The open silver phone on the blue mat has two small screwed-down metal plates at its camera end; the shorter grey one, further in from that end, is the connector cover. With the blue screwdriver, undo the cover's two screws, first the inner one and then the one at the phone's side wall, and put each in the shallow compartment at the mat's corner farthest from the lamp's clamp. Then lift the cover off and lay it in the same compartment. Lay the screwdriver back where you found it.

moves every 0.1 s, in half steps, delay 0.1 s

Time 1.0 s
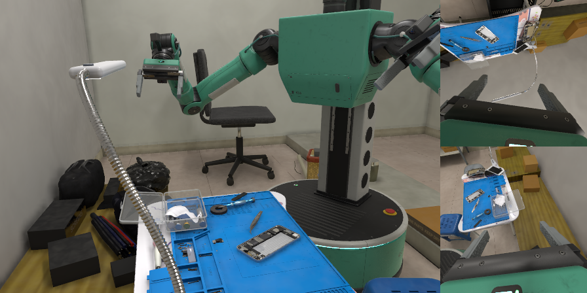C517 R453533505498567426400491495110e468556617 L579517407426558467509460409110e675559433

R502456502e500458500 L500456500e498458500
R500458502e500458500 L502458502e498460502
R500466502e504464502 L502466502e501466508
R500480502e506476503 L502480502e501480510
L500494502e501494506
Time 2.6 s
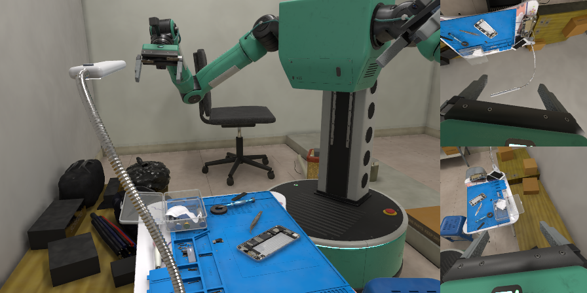C517 R453523505498567426400491495110e469544617 L579507407426558467509460409110e690534434

Le546428501
Le545428503
Le539428504
Le533434505
Le527438505
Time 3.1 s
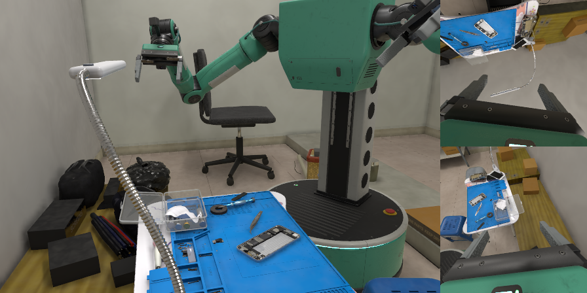C517 R453523505498567426400491495110e469544617 L579507407426558467509460409110e702516434

Le523444506
L500498502e519452504
L495502507498504504460e511472505
L485510514501512510460
L472520523502524516460
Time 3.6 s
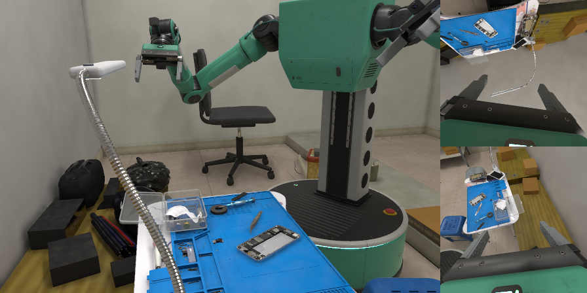C517 R453523505498567426400491495110e469544617 L578507407425557467509460409106e707504436

L458534537505536526460
L446542546505542532462
L445544548506544536500
L445544548506542538500e474582505
L445546548508538541500e446650520
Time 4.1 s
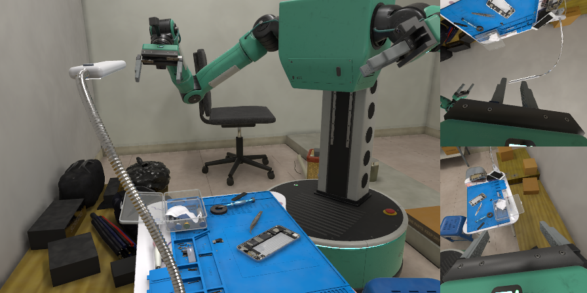C517 R453523505498567426400491495110e469544617 L567516416408539495490463408030e706513438

L439550551513534545500
L435556553515528547500
L431558553519518548500e395682589
L433562551525506548500e393660612
L434564545528496541500
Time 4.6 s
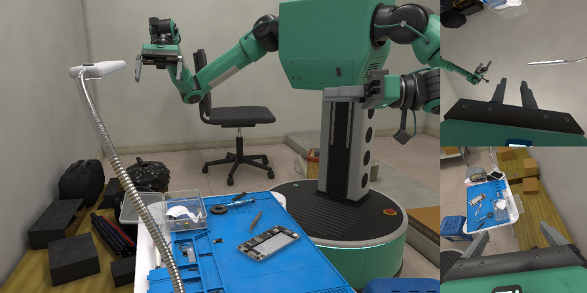C517 R453523505498567426400491495110e469544617 L551530429402499522480468408030e686558451

L434570541529488531500
L433574537530480519500
L435578533533472509500
L437584531532466497500
L439590531529464485500
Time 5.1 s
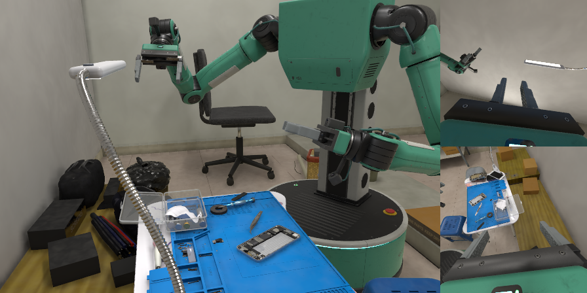C517 R453523505498567426400491495110e469544617 L533549439404471504498491400030e663584483

L445584528524468477500
L457566527518476476500
L468554521512482477500e527438330
L478558516511484475500e500438349
L472570523512484465500e467448379
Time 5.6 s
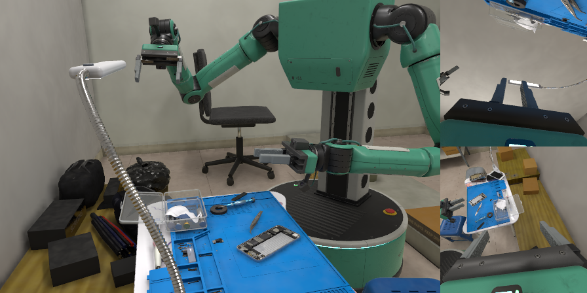C517 R453523505498567426400492495110e469544617 L520566446404486477522507403030e664580471

L469580529511482453500
L468588536511482447500
L470586537511484447500
L477568533510488457500
L486544522507492469500
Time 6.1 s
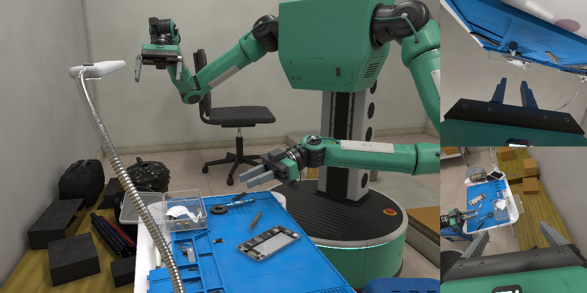C517 R453523505498567426400492495110e469544617 L512589454412528462541504409030e650572451

L495522511502496484500
L498506504
hold
R502498500 L500498500502500500500
hold
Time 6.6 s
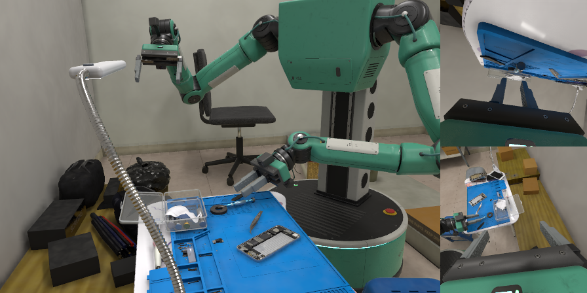C517 R453523505498567426400492495110e469544617 L510595457419542460544499410030e643572451

L502498500
hold
hold
L502496500
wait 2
L502498500
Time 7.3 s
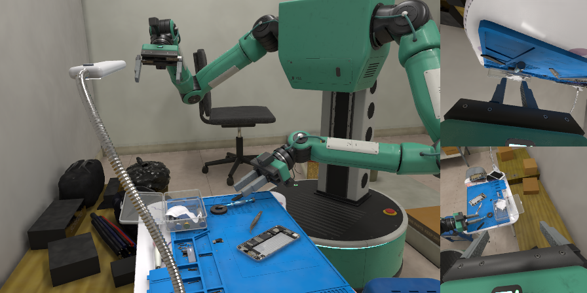C517 R453523505498567426400492495110e469544617 L510595457419542460544500410030e643572450

hold
L502498500
L500502498
L495512492
L489522491
L489528489
L491528493
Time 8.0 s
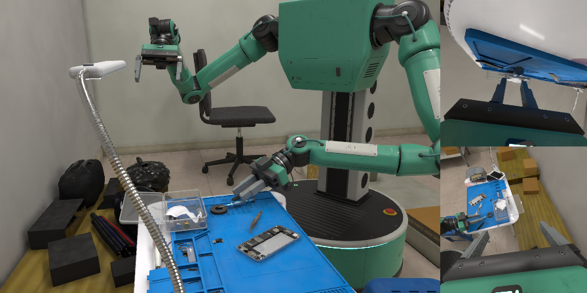C517 R453523505498567426400492495110e469544617 L508598456419542460544500410030e642572451

L496522496
L500514500
L502506500
hold
hold
L502500500500500500470
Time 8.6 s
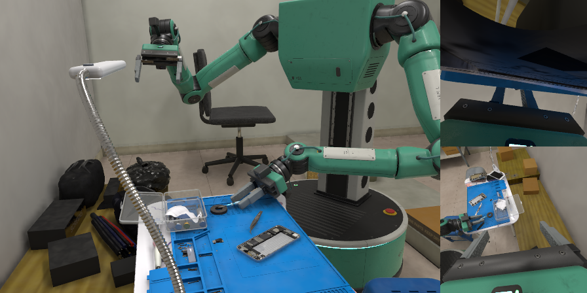C517 R453523505498567426400492495110e469544617 L507603455419542460544500410030e641573452

hold
hold
hold
hold
hold
L500488500
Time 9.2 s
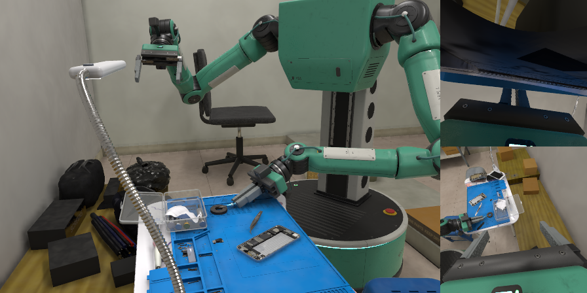C517 R453523505498567426400492495110e469544617 L507603455419542460544500410009e641573452

L502472500502498500500
L502452498510492503500
L502444496523484508500
L501444494539472512500
L503450490554460515500
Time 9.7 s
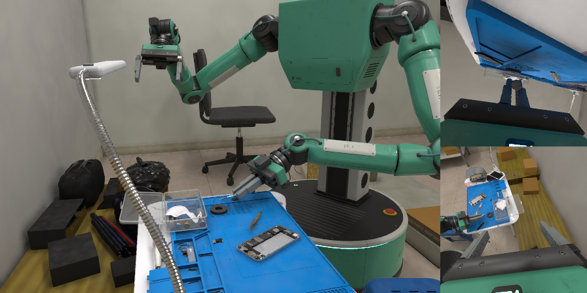C517 R453523505498567426400492495110e469544617 L507595454420544459549508413009e640573451

L502454484564452517500e474532555
L500456482566450519500
L500460478565448521500
L500464476563446522500
L499466474563442522500
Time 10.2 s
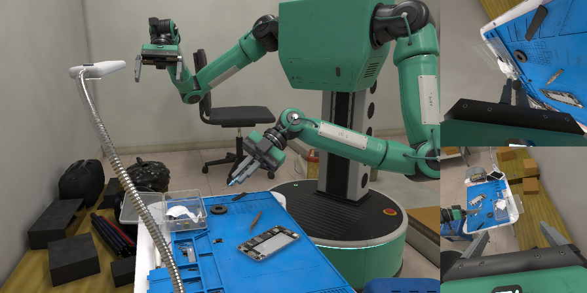C517 R453523505498567426400492495110e469544617 L507583450430556455572555457009e633580464

L499470472561440522500
L497476468556438520500
L496480464552436521500e423506572
L498482462550434521500e421500571
L500484462549434523500e420492565
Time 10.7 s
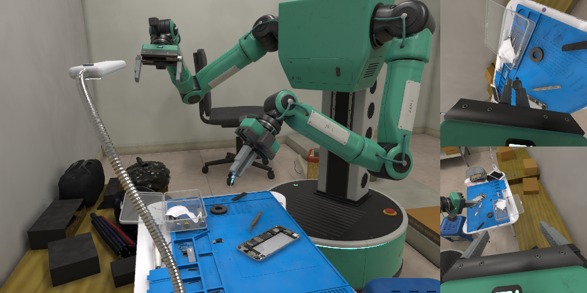C517 R453523505498567426400492495110e469544617 L506577442444568453562572531009e617584481

L500484458545432523500e421486552
L501484456542428522500e434480519
L503486455540426522500e450476483
L505488453537426522500e455474477
L507492451535424525500e460476478
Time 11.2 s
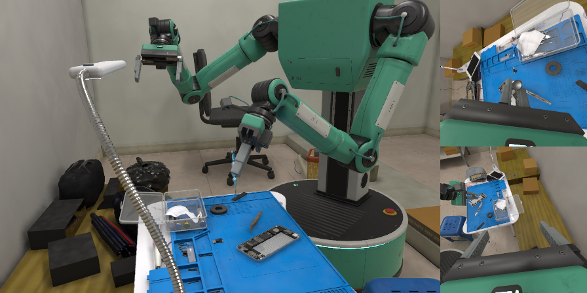C517 R453523505498567426400492495110e469544617 L506573432459578452511556582009e599580490

L509496453533424525500e457476488
L511502453529422525500e464478486
L513508454525422524500e467480489
L516514456523420524500e476482484
L518518458521420524500e477482488
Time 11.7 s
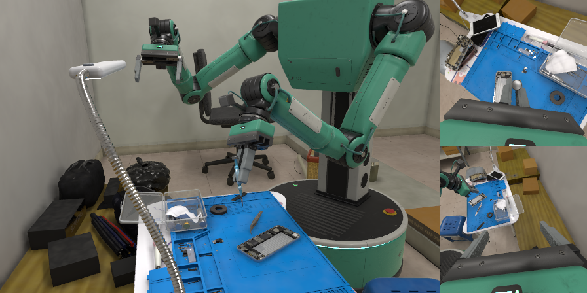C517 R453523505498567426400492495110e469544617 L508573420474584452449531580009e589575486

L520522456517418524500e482482482
L520528460514420523500e479484490
L519532466512430519500
L514534476510446515500e486490497
L509532487505468510500e503498488
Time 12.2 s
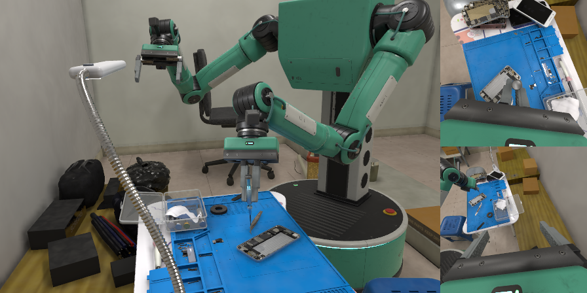C517 R453523505498567426400492495110e469544617 L512580409493588453403504523009e584570484

L505526493e512504485
Le509504491
L502502500
hold
hold
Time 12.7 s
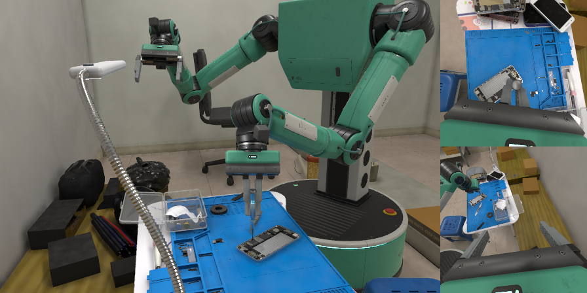C517 R453523505498567426400492495110e469544617 L513586407496589454400500509009e585571482

L502498500502520500500
L502496500502544500500
L504496498500570500500
L504498500500586500500
L502498500500594500500
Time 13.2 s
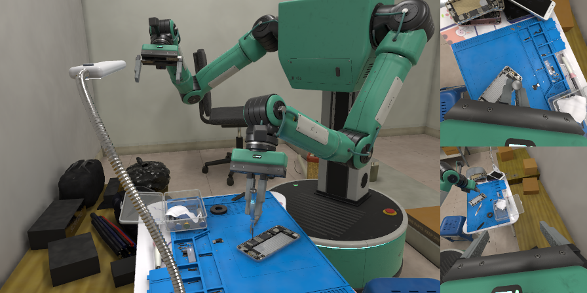C517 R453523505498567426400492495110e469544617 L514586407481589459410500544009e591573479

L502500500500594500500
L502504500498594500500
L502506500498592500500
L502506500500578500500
L502506500500558500500
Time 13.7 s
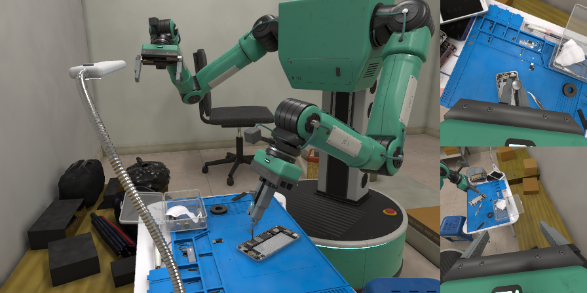C517 R453523505498567426400492495110e469544617 L514587407457589486471501596009e605575466

L502504500500534500500
L502500500
hold
hold
hold
L500498500500520500500
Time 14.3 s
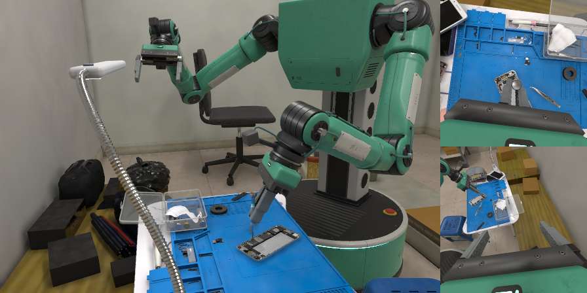C517 R453523505498567426400492495110e469544617 L514588407456589496492500600009e607572460

L500496500500542500500
L502496500500566500500
L502496500500584500500
L500496500500594500500
L498498500500594500500
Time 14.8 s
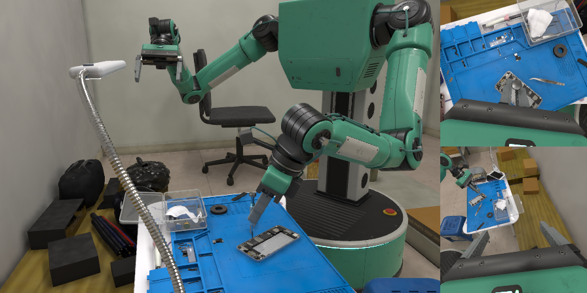C517 R453523505498567426400492495110e469544617 L514588407460590519542500591009e608566451

L500500502498594500500
L500502502498592500500
L500502500500578500500
L500502500500560500500
L502502502498532500500
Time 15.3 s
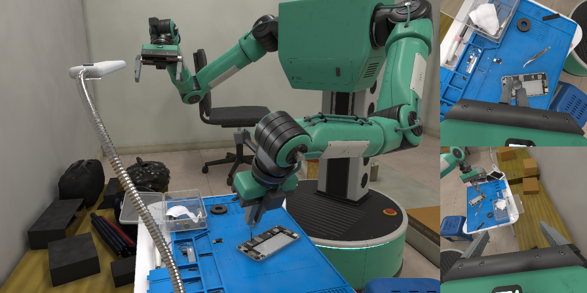C517 R453523505498567426400492495110e469544617 L513589407484589543594499535009e598549438

L502500502498512502500
hold
hold
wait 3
L500498502
hold
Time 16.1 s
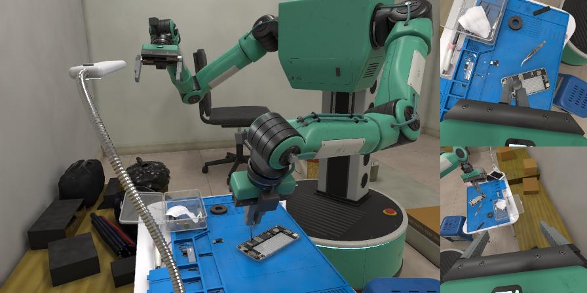C517 R453523505498567426400492495110e469544617 L513589407488589543597500526009e595546437

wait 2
L504498500
L506498499
L506500499
L504502500
L502504500
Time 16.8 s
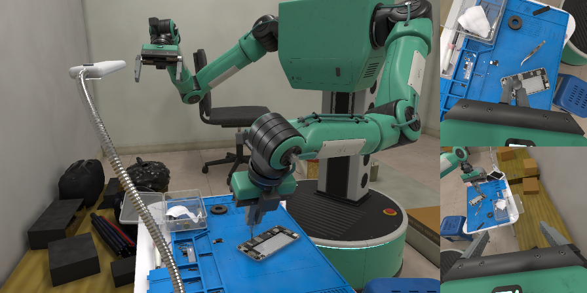C517 R453523505498567426400492495110e469544617 L514589407488589543596500526009e596547437

hold
L500502500
hold
hold
hold
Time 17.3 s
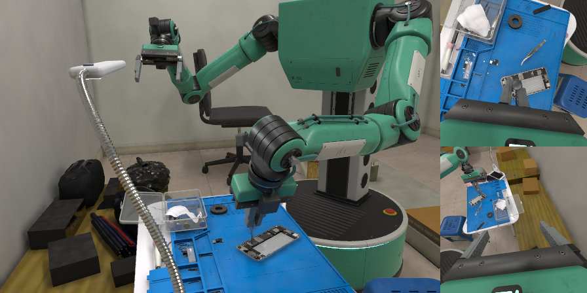C517 R453523505498567426400492495110e469544617 L514590406488589543597500526009e595547437

L502496502
L502492502
hold
L502498502
L502502502
L502504500
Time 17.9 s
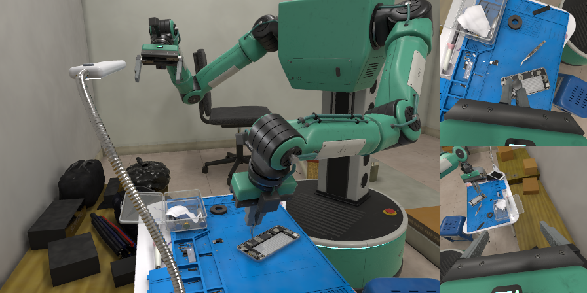C517 R453523505498567426400492495110e469544617 L514590407488589543596500526009e596547437

hold
L502500500
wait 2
L502504502
L502506502500498500500
L502506500500488500500
L502506500500476500500
L502506502500460500500
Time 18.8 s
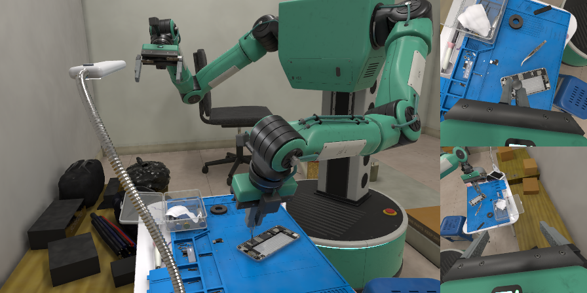C517 R453523505498567426400491495110e469544617 L514590407486589543596501529009e596547437

L502506502500450500500e527544523
L502506502500446500500
L502506504502446498500
L502506504502454498500
L502506504502466500500
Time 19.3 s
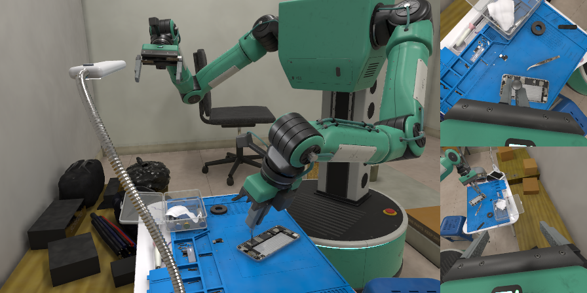C517 R453523505498567426400492495110e469544617 L514590407470589534576501565009e603557442

L502506502500480500500
hold
hold
L500508502
L500510502500498498500
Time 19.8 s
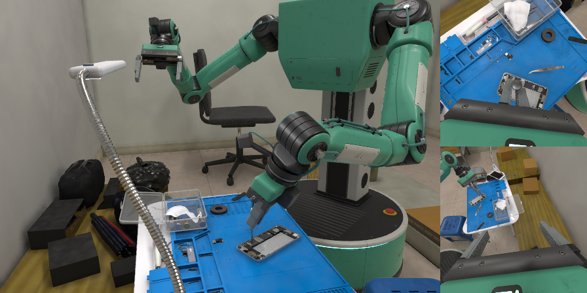C517 R453523505498567426400492495110e469544617 L514590407465589529564501577009e606561445

L502510502500486500500
L502510504500470500500
L502510504500450500500
L500510504502440498500
L502510504502444500500
